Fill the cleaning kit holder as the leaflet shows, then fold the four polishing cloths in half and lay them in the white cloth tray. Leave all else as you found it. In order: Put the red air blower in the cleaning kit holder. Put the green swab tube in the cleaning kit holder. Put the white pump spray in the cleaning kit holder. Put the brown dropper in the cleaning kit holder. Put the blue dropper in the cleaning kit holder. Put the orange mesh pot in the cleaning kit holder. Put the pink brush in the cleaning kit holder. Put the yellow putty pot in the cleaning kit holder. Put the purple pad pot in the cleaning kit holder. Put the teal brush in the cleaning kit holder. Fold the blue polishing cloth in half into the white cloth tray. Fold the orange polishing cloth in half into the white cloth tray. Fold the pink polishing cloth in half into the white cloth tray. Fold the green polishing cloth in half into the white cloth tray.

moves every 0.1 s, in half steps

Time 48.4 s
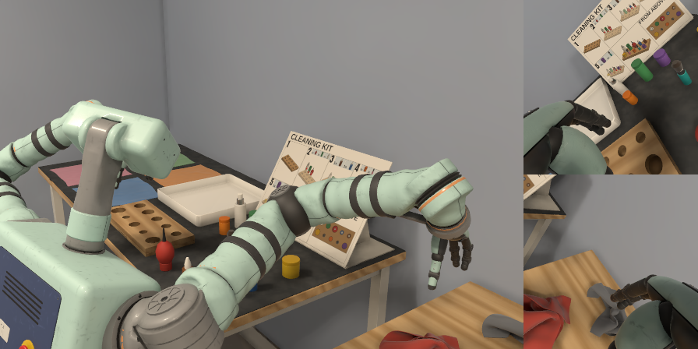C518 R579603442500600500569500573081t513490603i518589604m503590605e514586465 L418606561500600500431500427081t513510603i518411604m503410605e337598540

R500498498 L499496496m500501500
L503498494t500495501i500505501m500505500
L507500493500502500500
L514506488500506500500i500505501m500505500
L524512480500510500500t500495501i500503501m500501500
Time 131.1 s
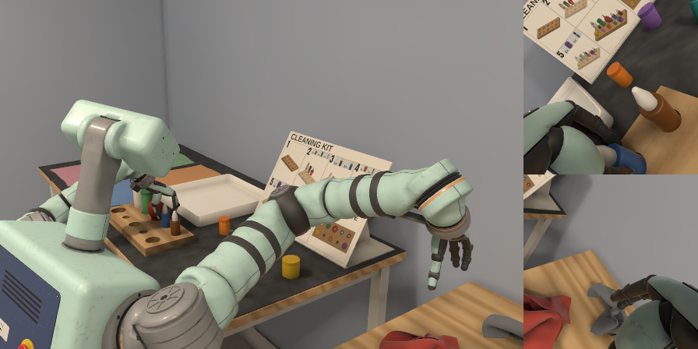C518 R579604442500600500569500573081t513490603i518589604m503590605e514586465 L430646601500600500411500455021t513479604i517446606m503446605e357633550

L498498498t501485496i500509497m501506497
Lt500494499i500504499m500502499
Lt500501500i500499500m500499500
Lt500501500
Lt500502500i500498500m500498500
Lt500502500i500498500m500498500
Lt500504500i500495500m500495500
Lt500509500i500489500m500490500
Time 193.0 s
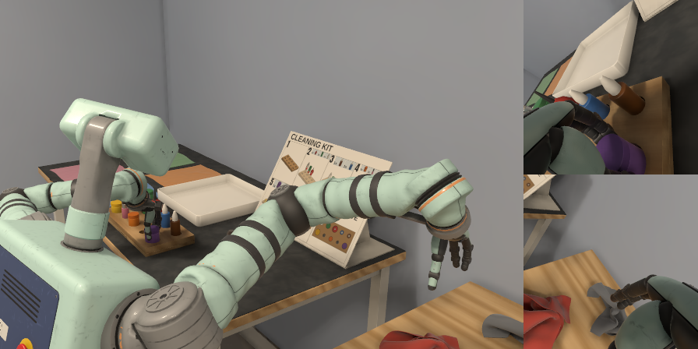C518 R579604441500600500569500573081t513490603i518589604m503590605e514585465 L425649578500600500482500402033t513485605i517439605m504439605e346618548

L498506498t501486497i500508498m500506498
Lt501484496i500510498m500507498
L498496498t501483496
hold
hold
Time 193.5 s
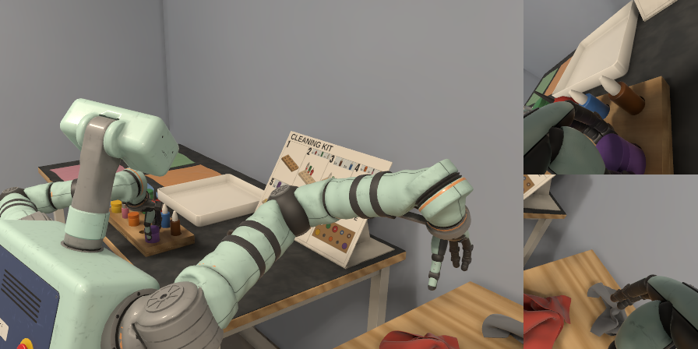C518 R579604442500600500569500573081t513490603i518589604m503590605e514586465 L425649578500600500482500402033t513484604i518439605m503439605e346618548

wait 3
Lt501491499i500506499m500504499
Lt500499500i500501500m500501500
Lt500501500i500499500m500499500
Lt500501500i500498500m500498500
Lt500502500i500498500m500498500
Lt500502500i500497500m500497500
Lt500507500i500492500m500492500
Lt500509500i500489500m500490500
hold
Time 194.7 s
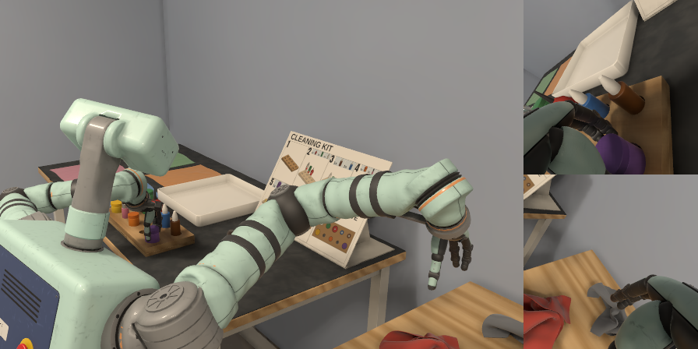C518 R579604442500600500569500573081t513490603i518589604m503590605e514585465 L425650578500600500482500402049t513492605i518430605m503430605e346618548

Lm500495500
hold
hold
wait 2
L498490498t500495500i500505500m500505500
L498480498
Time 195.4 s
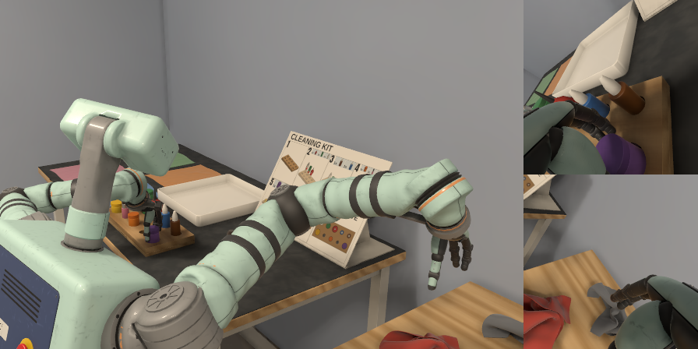C518 R579604442500600500569500573081t513490603i518589604m503590605e514586465 L425649578500600500482500402057t513495605i518426605m503426605e346618548

L500466498t500495500i500505500m500505500
L500452498t500496500m500501500
L498438498t500499500m500501500
L505428497t500496500i500503500m500502500e515460509
L526438488500508500500t499500500i499500500m500501500e533480518
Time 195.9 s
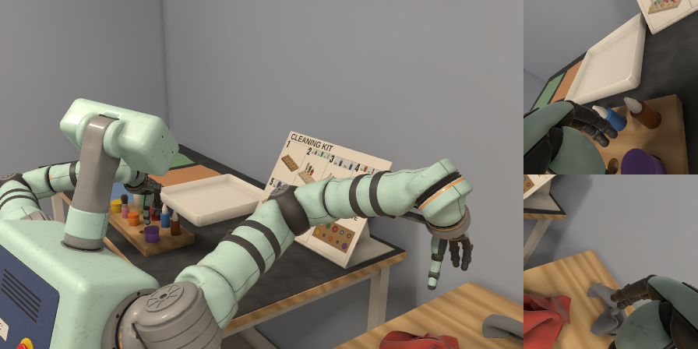C518 R579603442500600500569500573081t513490603i518589604m503590605e514585465 L425636577500600500482500402046t513490605i518432605m503431605e348608549

L548454482500516500500e554502528
L565474477500520500500t500501500i500499500e567524534
L578490473500522498500e579534534
L582494472500524498500e580536530
L580494469500524498500e583532523
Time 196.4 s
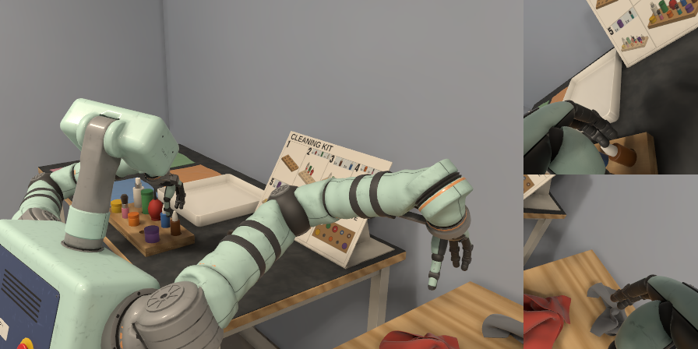C518 R579604442500600500569500573081t513490603i518589604m503590605e514586465 L444630572499600500464500407046t513490605i518431605m503431605e365612557

L580494469500524500500e584530519
L580494469500524498500e585530513
L580496471498524498500e584532507
L580496473498524498500
L580496471500524498500
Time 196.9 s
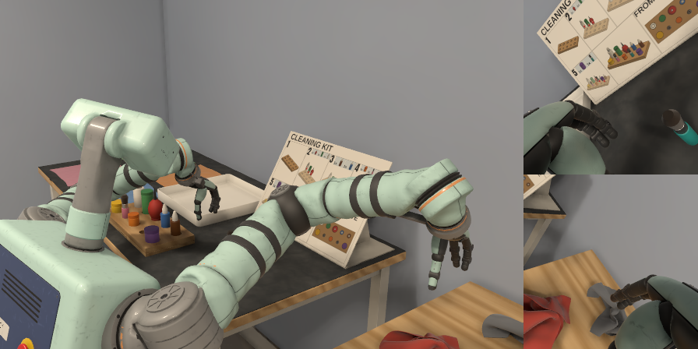C518 R579604442500600500569500573081t513490603i518589604m503590605e514585465 L467629564499600500443499418046t513490605i518431605m503431605e388618560

L576502471500524498500
L563522476500520498500
L543546485500512498500e540560483
L519564493500506498500e515568482
L505570497e495562483
